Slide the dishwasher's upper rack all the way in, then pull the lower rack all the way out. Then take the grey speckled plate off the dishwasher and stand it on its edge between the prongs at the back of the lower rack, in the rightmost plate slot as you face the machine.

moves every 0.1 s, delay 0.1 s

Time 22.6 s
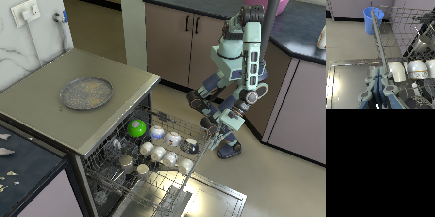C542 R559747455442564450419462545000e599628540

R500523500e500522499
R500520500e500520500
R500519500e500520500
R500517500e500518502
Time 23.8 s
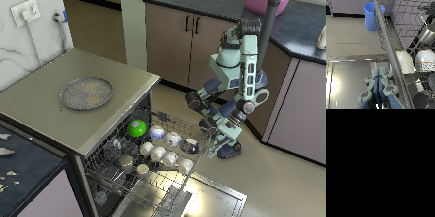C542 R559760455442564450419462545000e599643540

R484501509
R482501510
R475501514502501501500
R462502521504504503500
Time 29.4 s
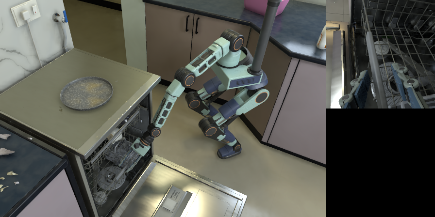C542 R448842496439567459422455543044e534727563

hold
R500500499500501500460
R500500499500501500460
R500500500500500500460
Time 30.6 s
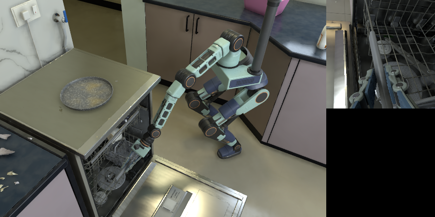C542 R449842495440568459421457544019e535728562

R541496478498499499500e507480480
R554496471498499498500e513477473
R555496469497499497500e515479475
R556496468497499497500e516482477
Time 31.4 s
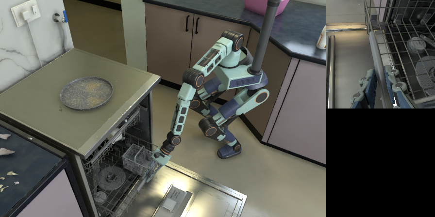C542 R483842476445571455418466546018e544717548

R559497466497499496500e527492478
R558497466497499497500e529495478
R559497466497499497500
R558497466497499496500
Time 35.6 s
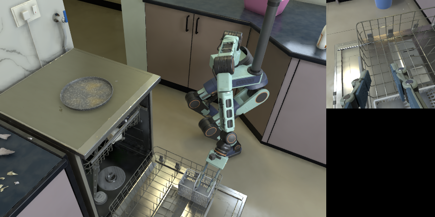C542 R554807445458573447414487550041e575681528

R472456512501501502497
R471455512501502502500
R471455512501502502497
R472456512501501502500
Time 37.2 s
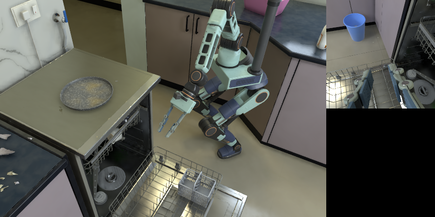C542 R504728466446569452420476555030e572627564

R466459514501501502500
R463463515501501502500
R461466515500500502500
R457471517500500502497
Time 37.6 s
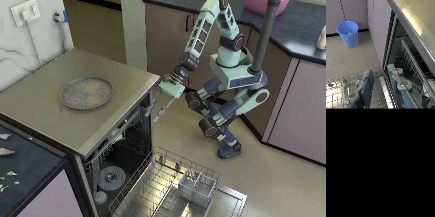C542 R489710472444568454422473556029e565624575

R454475519500501502500
R453482518
R451487519500500502500
R449493520
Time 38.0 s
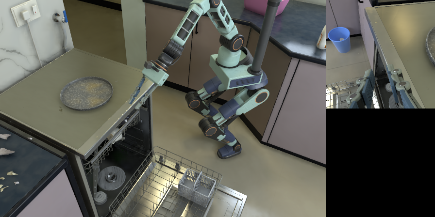C542 R470699480442567454423472557026e556625583

R450498520500500501497
R452502519
R458504516499500501500
R470505512
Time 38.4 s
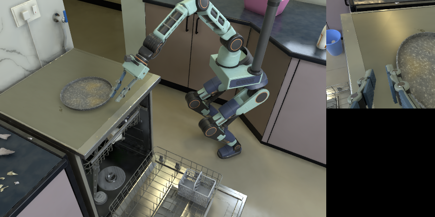C542 R448698489442567455423471556023e543633588

R482503507
R493500502
R498500500
hold
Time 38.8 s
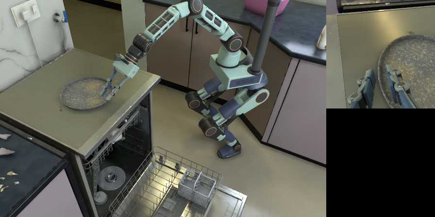C542 R439700493441567454423471556023e538638590

hold
hold
R500501500
R500503500
R500504499
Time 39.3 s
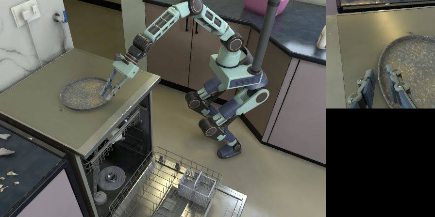C542 R439700492441566454423471557023e538638590

R500505499
R499506500
R499506500
R499506500
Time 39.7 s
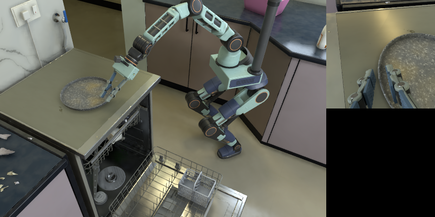C542 R439702492441566454423471557023e537639589

R499506500
R499506500
R499506500
R499505501
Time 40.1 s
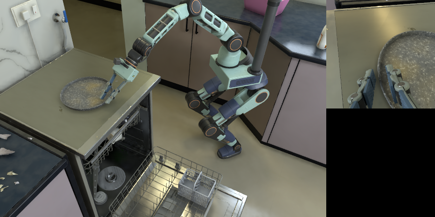C542 R438705492441566454423471557023e537639589

R499505501
R499505502
R499506501
R498505501
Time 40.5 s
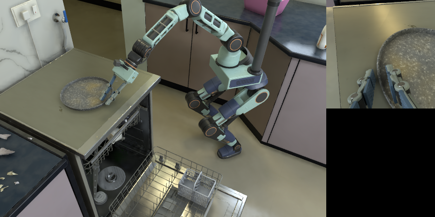C542 R438707493441566454423471557023e536640589

R500500500
hold
hold
hold
hold
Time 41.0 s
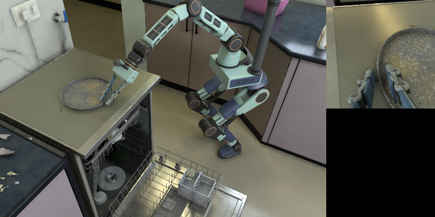C542 R438707493441566454423471557023e536640589

hold
R499502500500500500490
R499503500500500500477
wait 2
R500500500
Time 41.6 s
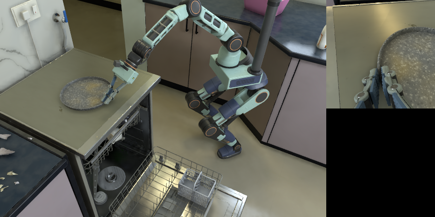C542 R438708493441566454423471557006e536640589

R500499500
R500495500
R501490500
R505485498502498503500
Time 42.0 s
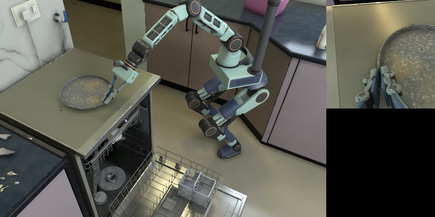C542 R438707493442567454423472557005e536640589

R508483497505495504500
R512483495507492506500
R514487495509491508500
R516489495510490509500
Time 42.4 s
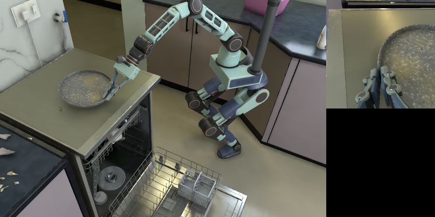C542 R441701491442567454420465549005e538638590

R516489494510490508500
R513490495508491507500
R512491495507492506500
R509494497505495504500
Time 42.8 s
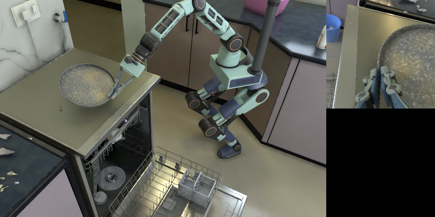C542 R448696489441566454419450532005e541634590

R505495498503497503500
hold
hold
hold
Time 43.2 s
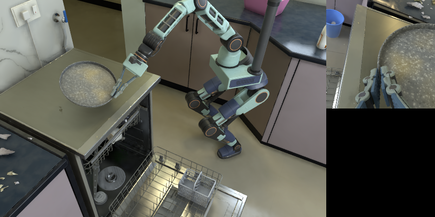C542 R450694488441567454420445524005e543633590

R504500499502498502500
R509501498504495504500
R515503496507492506500
R519505494510490508500
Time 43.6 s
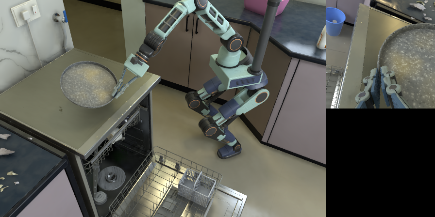C542 R452695488441566454420443520005e543632591

R522507494511488509500
R523507495512488509500
R521509498512488509500
R520510497511487509500
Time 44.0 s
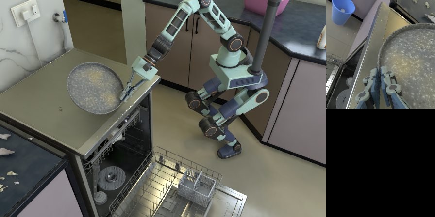C542 R461698485441567455426433496005e547629590

R519511499511487508500
R519512500511488508500
R518513501511488509500
R518514501511487509500
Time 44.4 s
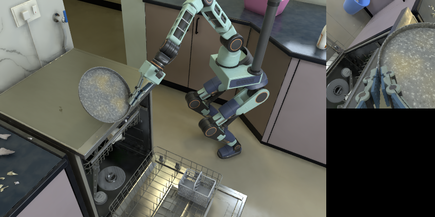C542 R470703484442568455438427471004e550627589

R517515502511487509500
R516515503511488509500
R515517504511488509500
R514518505511487508500
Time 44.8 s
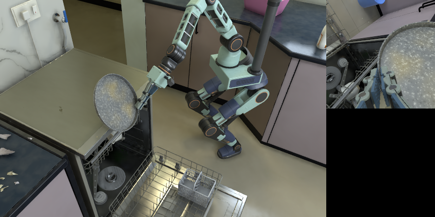C542 R477710485442568455456427447004e553625588

R514518506511487508500
R513519507511488508500
R512520507511487509500
R511520507510487509500
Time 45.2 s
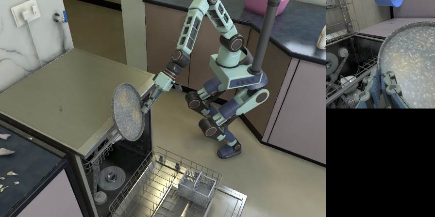C542 R483718488442569456477434428004e555624587

R511520508510488508500
R510521509510488508500
R508522509510488508500
R507522510510487508500
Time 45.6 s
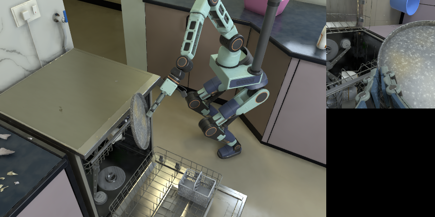C542 R488728491442569456501446416004e555624585

R507522510511487508500
R507523511511487508500
R506523510510488508500
R505524511510487508500
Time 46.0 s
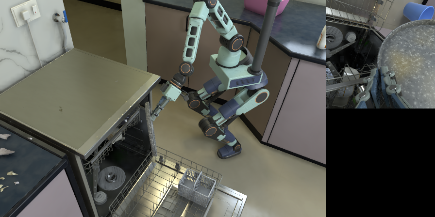C542 R491738496443569456524463410004e553626584

R504524512510487508500
R503523512509488508500
R503525512510487507500
R502525512510487507500
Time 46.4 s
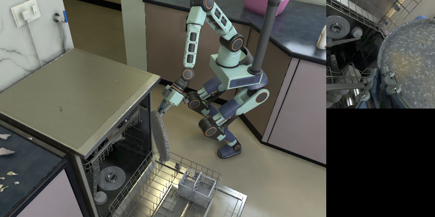C542 R493749501443569456545482413004e549630583

R502525512510487508500
R501525512510487508500
R500526512510488508500e488514495
R500525512510488508500e488515495
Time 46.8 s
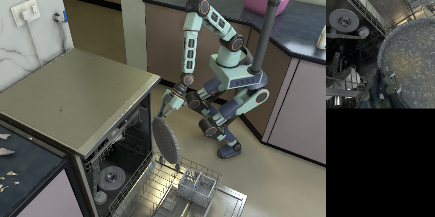C542 R494760506443570456563503423004e544636580

R499525512510487508500e488515495
R498525511510487507500e489515495
R498526512510487507500e490517494
R497525511510487507500e491517493
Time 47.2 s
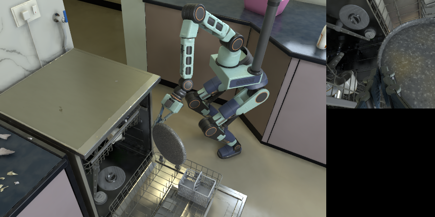C542 R493772511443570457575523439004e540642577

R497525511510487507500e490517493
R496525511510487507500e491518492
R495524510509487507500e493518492
R495523510509488507500e493518493
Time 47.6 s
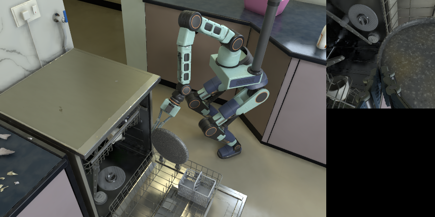C542 R491783516444571457582541461004e536650573

R496517508507492505500e495514495
R498510504504495503500e497508497
R499504502502497501500e498503500
Re499500501
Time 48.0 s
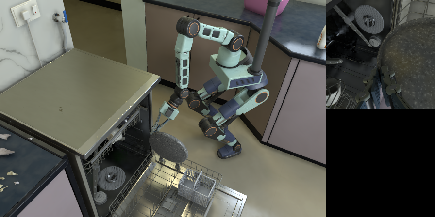C542 R490791519444571457582552477004e534656570

hold
hold
R502503500499501500500
R503508499497502500500
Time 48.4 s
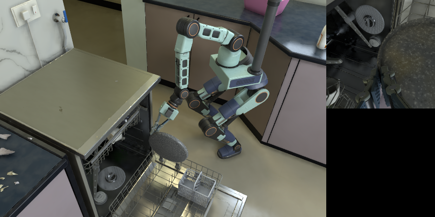C542 R490792519444571457582553479004e534656570

R503515498496503501500
R502519498496503501500
R502523498498502501500e491526496
R501526499499501500500
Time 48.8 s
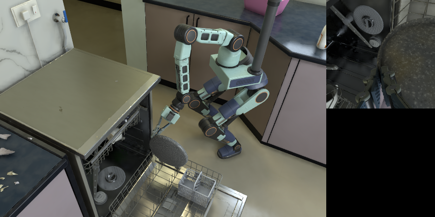C542 R491799519440567456580553473004e531664568

R500528500
R500529500
R500529500
R501528499
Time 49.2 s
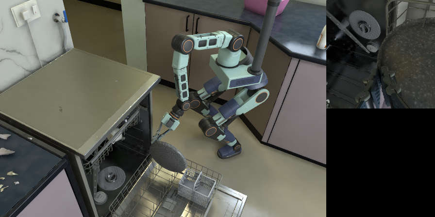C542 R491812518440567457580553472004e528677566

R501521499
R501513500
R500506501
hold
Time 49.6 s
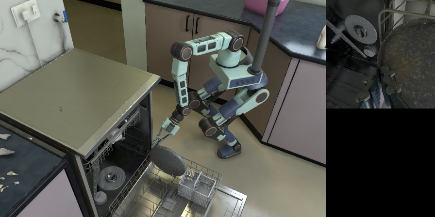C542 R491820518440567456580553472004e527686564

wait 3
R501501500
R501502500
R501504500
R500500500
hold
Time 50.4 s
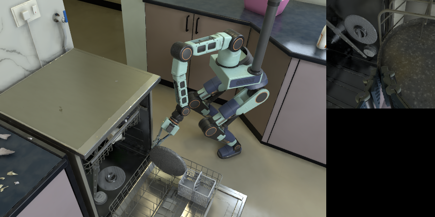C542 R491820518440567456580553472004e527687564

R500499500
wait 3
R500500500500500500510
hold
hold
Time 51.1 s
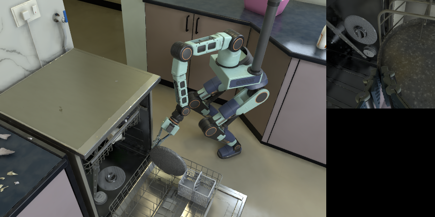C542 R491820518440567457580553473004e528686564

hold
hold
hold
R500500500500500500512
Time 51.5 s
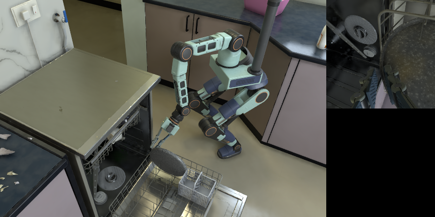C542 R491820518440567457580553473016e527686564

hold
hold
hold
R502498501
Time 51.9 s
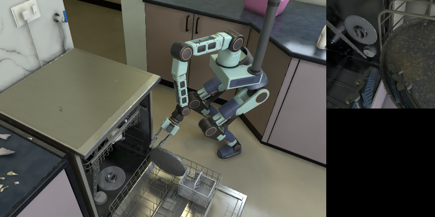C542 R491820518440567457580553473028e527686564

R505495503
R511488507500500500504
R518480511
R524473511500500500514
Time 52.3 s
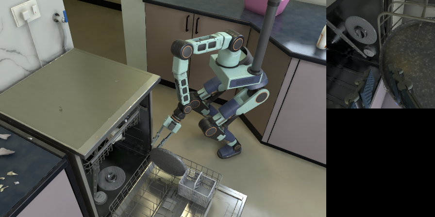C542 R494816521440567457580553473032e528684564

R529468508
R530467504500500500519
R529470503
R523477502500500501520e508481499
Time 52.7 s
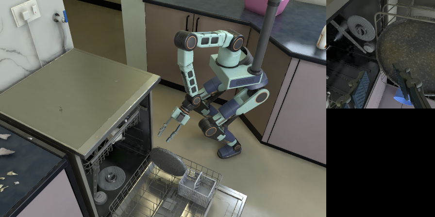C542 R507803524441568457580553473056e532671563

R515485500e505488500
R507493500e503494499
R503497500
hold
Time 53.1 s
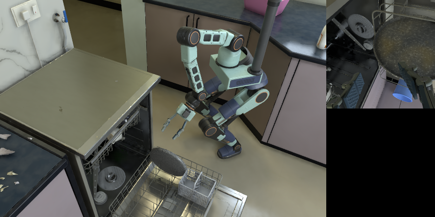C542 R513797524440567457580554473070e534665563

hold
hold
hold
hold
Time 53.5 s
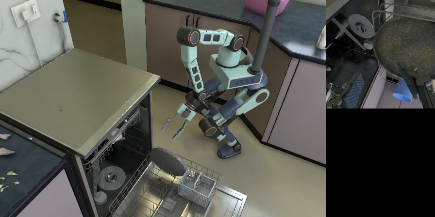C542 R513797524440567457580554472070e534665563

hold
hold
hold
